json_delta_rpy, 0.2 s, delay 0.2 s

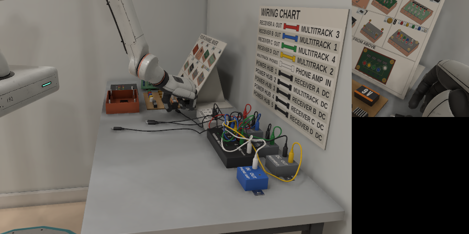R 518 465 18, -8 41 -91, 86 49 15, 4, tips 24 48 155, 25 86 157, 9 62 106, -14 57 94, -30 55 85. Base. Camera 754 -726 422, -20 92 -34, 98 21 0

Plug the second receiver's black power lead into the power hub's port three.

{"arm": {"position": {"x": -1.0, "y": 0.9, "z": -4.6}}}
